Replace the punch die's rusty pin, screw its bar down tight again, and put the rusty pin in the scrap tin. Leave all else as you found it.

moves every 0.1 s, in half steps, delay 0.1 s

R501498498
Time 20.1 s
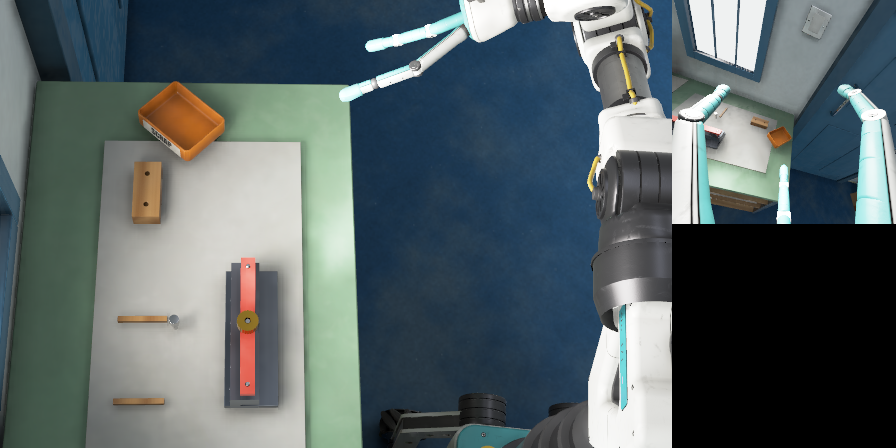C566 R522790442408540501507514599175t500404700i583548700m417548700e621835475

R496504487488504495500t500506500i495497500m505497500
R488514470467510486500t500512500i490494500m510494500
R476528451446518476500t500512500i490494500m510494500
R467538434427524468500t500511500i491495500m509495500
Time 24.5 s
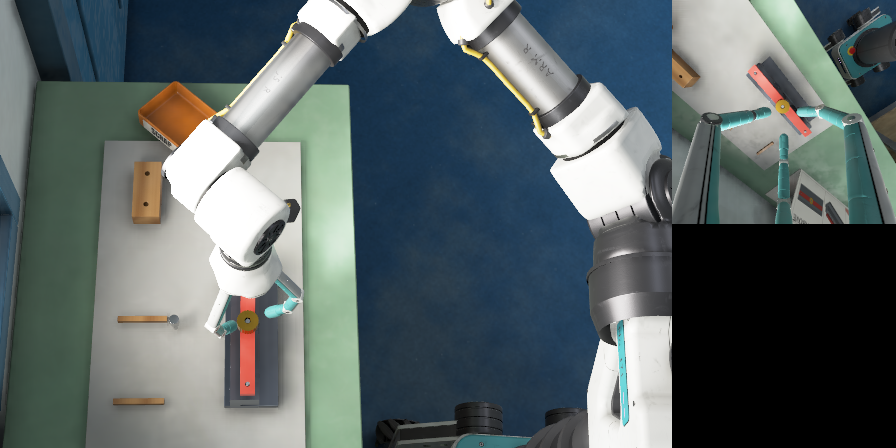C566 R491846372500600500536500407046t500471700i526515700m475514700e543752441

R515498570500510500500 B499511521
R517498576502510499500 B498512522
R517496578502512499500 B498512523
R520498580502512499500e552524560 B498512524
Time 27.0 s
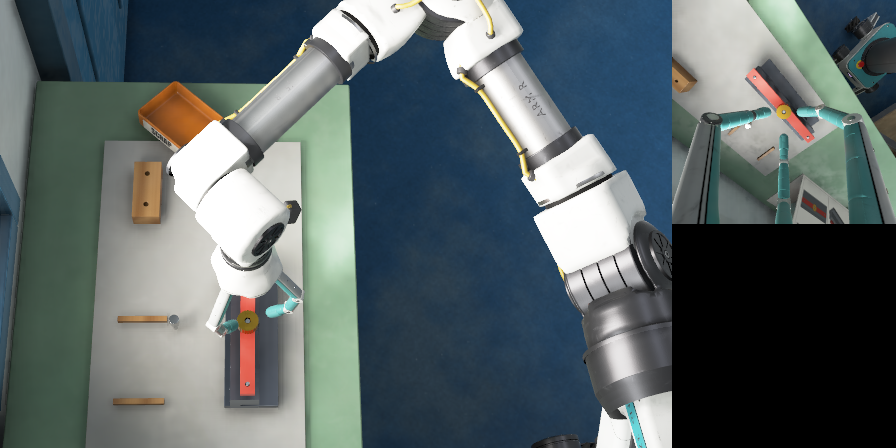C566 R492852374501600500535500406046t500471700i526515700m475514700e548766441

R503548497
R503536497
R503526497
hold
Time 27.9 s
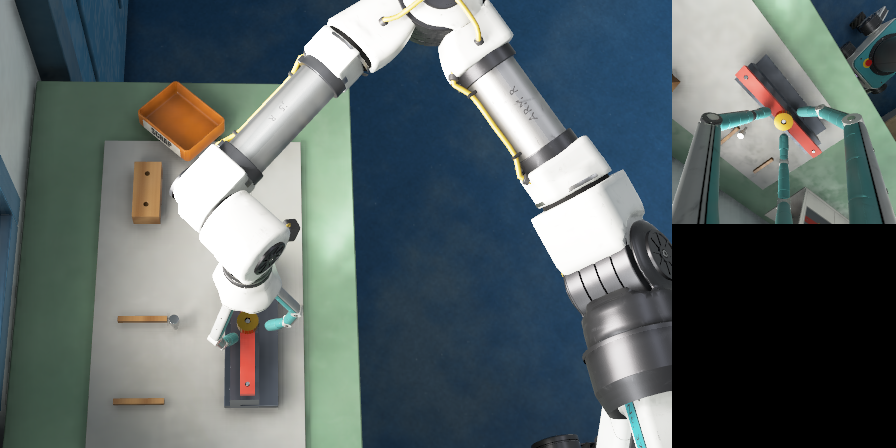C566 R491863374500600500535500406046t500471700i526515700m475514700e546768440

R504498499500498500500t500506500i495497500m505497500
Rt500512500i490494500m510494500
R503496497500496500500t500504499i496498499m505498499
R501496498500492500500t500510497i488493496m512493496
R501496498500478500500t500501500i497498500m503498500e502514506
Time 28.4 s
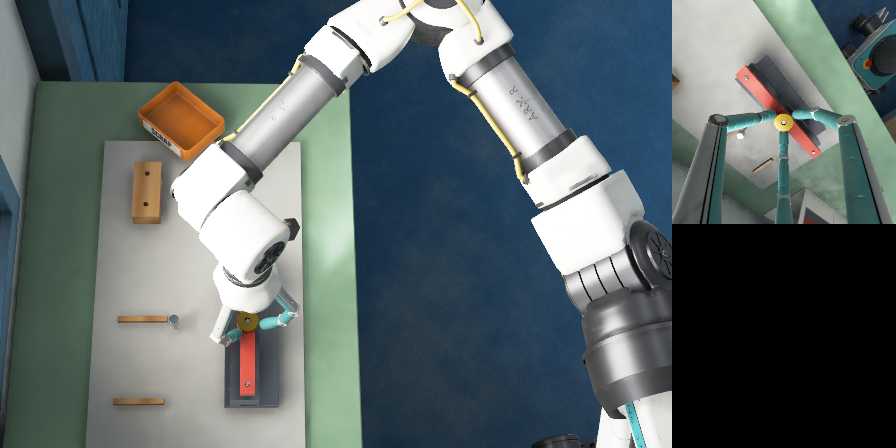C566 R491863374500600500536500407029t500479700i518511699m482510700e546769440

R502498499500460500500t500504499i495497499m505497499
R502498499500428500500t500509498i490494497m512494497
R501498498500398500500t500514495i485490494m518492493
R501498498500376500500t500513496m518491493e502514506
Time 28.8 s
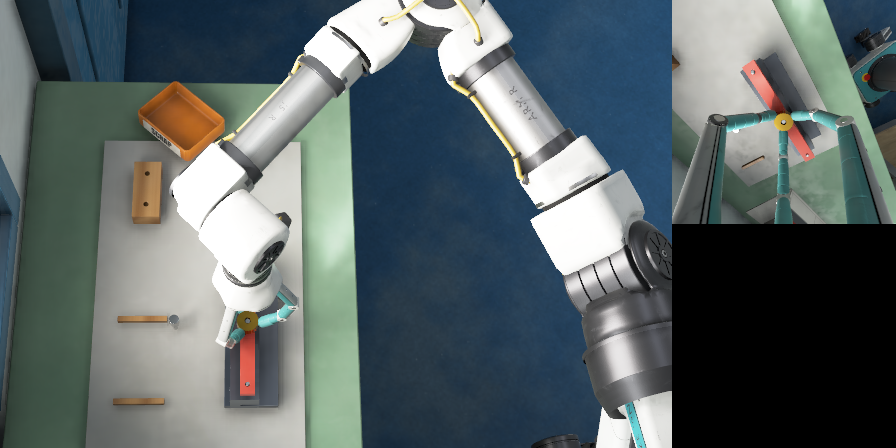C566 R491863374500600500549500413026t500480699i516510699m483509699e546770441

R503498497500368500500i485490494
R503496497500366500500i484490494
R504496499500364500500t500513496m518490493
R503496497500364500500i483489493e505516509
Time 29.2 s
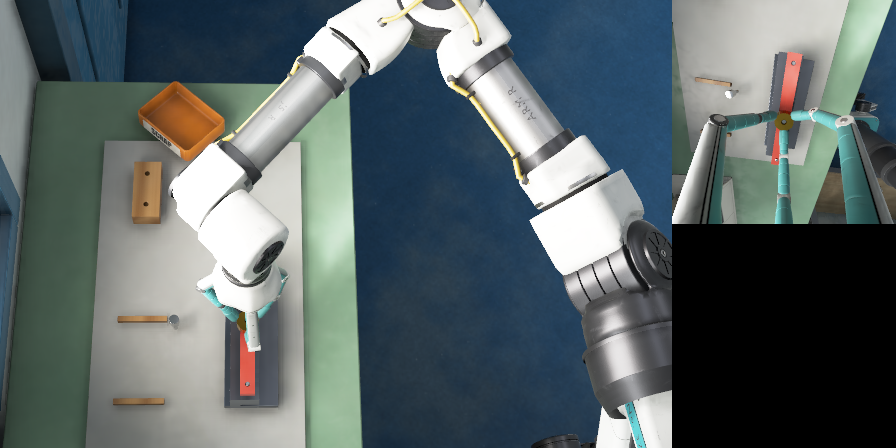C566 R491863374500600500597500474024t500481698i516509699m484509699e546771441

R504496499500364500500t500514496
R503496497498366501500i482489493m519490493
R503496497498366501500t500515495
R503496497500364500500m520489492e502494499
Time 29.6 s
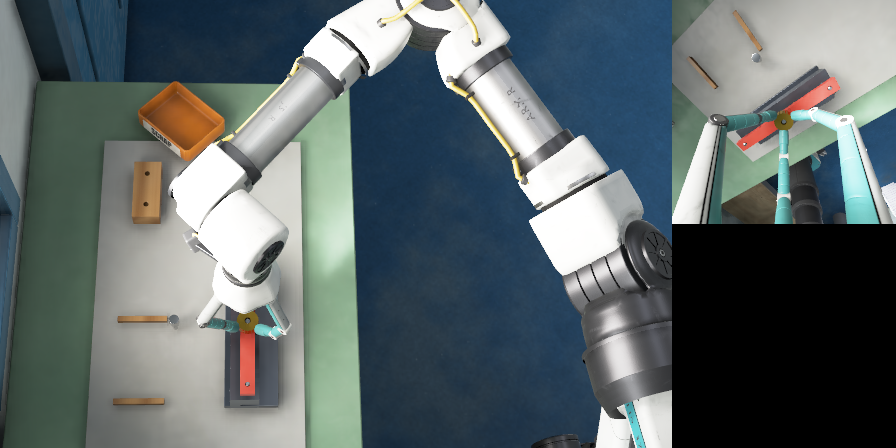C566 R491863374500600500591500542024t500481698i516509698m484509699e546772441

R501496498501364502500t500516495i480487492m521488492
R501496498500364500500t500517494i478487491m522488491
R502496499500366500500
R502496499500366500500
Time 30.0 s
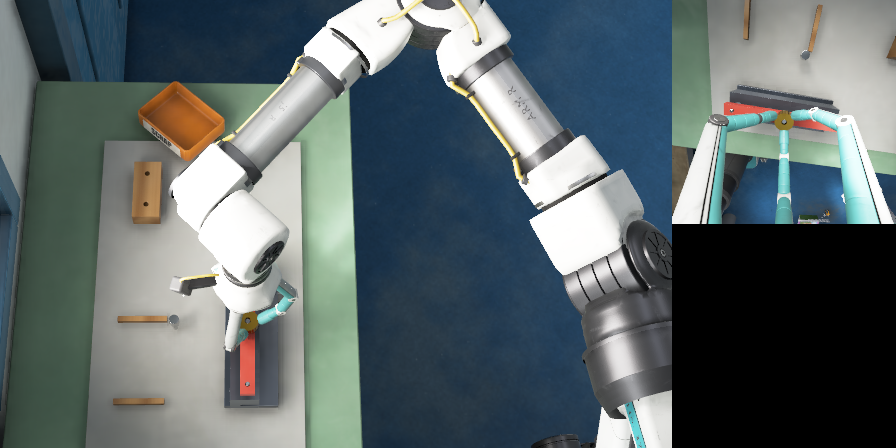C566 R491863374500600500525500597024t500482698i516509698m484509699e546771441

R503496497500364500500i479486491e505516509
R503496497500364500500
R501496498500364500500
R501496498500366500500e502494499
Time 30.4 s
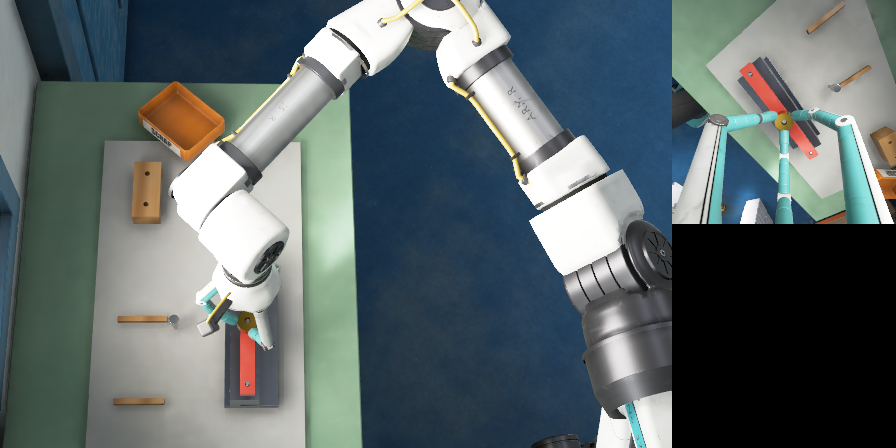C566 R491863374500600500449500586024t500482698i516510698m484510699e546772441

R501496498500366500500
R501496498500366500500
R501496498500364500500
R501496498500364500500
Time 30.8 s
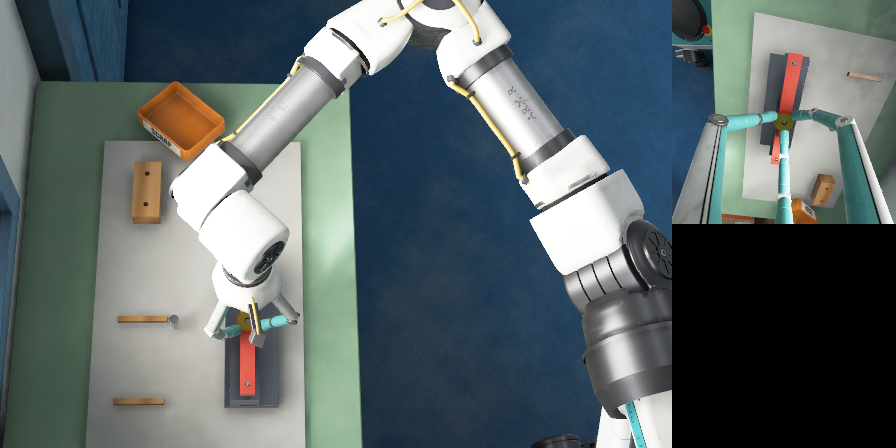C566 R491863374500600500403500524024t500482698i516509698m484509699e546771441

R503496497500372500500e501514504
R503496497500408500500
hold
hold
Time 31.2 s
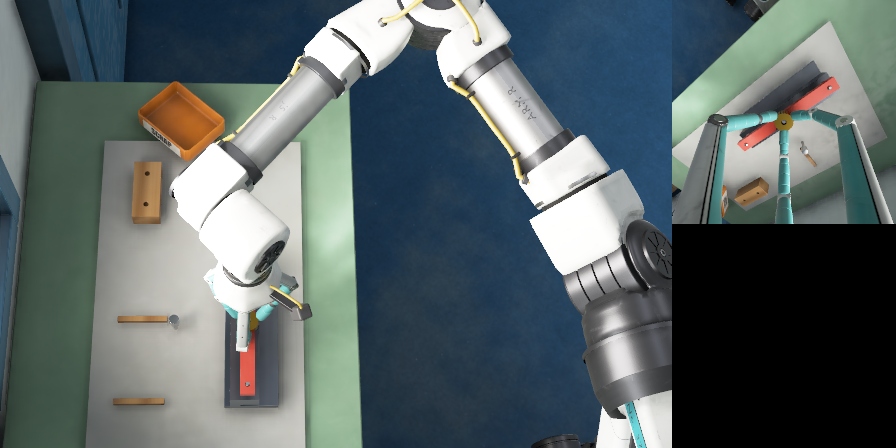C566 R491863374500600500411500454024t500482698i516509698m484509699e546772441

hold
Rt500516495m523488490
hold
Rt500508498i489493496m512494496
R501496498500504500500t500500499i500500501m500500501
R501496498500532500500t500499500i501500500m499500500
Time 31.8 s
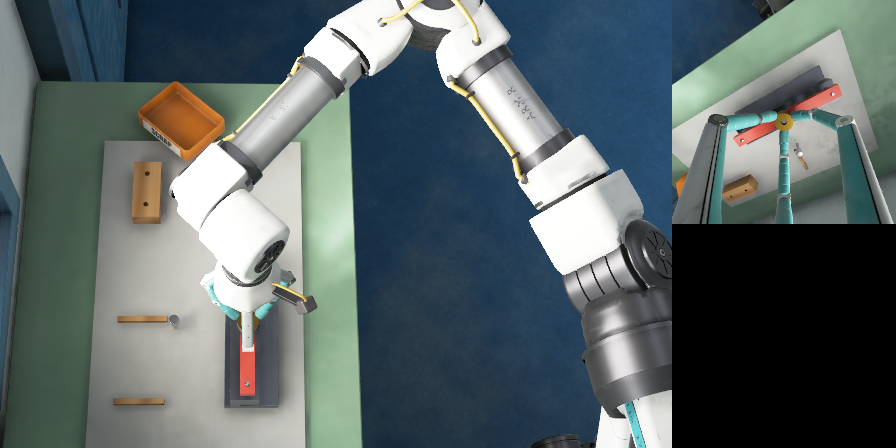C566 R491863374500600500415500447024t500482698i516509698m484509699e546772441

R502498499500576500500t500499500i501501500m499501500
R502498499500612500500t500499500i501501499m499501499
R504498499500634500500t500498500i502502500m498501500e502498499
R504498499500640500500
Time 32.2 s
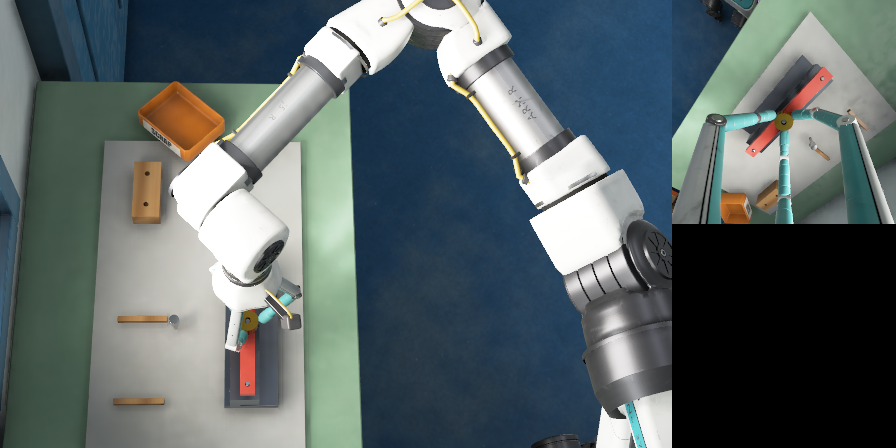C566 R491863374500600500401500489029t500479698i518510699m482511699e546771441

R504498499500642500500i502501500m498501500
R502498499500642500500t500498500i502501500m498501500e502500501
R501496498500642500500t500498501i502501501
R501498498500642500500t500498501i502501501m498501500
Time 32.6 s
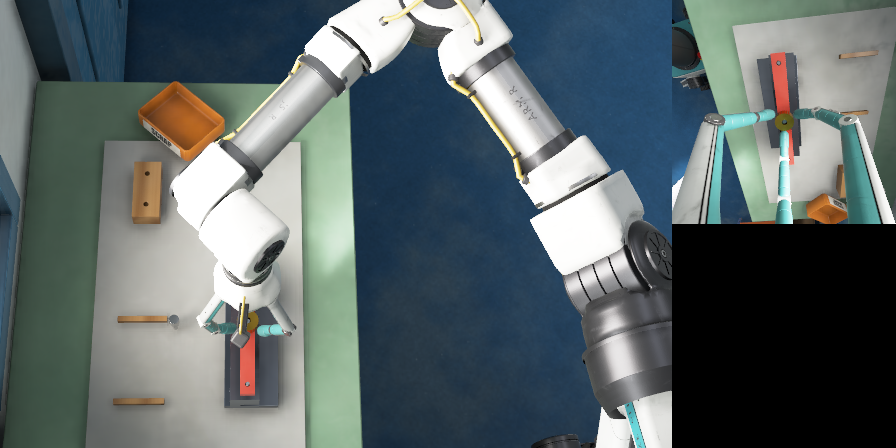C566 R491863374500600500424500566034t500477698i520512699m479512699e547770441

R502498499500642500500e502496499
R503496497500642500500t500499500
R504496499500644500500
R504498499500644500500e501494498
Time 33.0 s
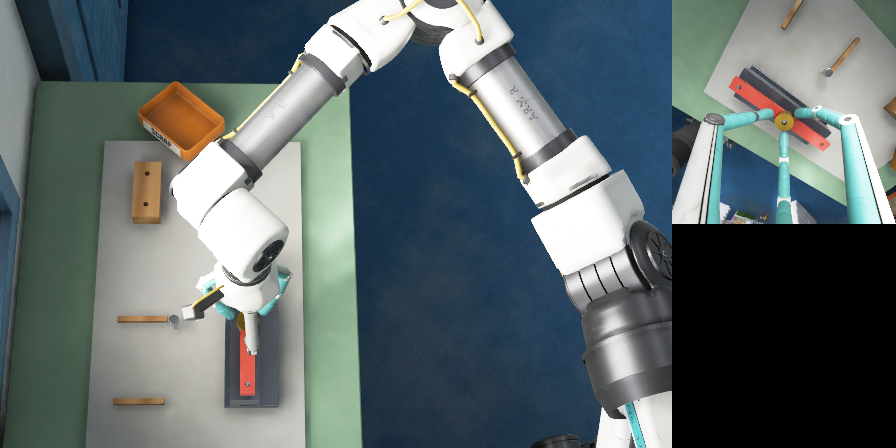C566 R491863374500600499497501600038t500475699i521513700m478513699e547769440

R501498498500642500500
R501498498500642500500e502498501
R501496498500642500500
R502496499502642499500
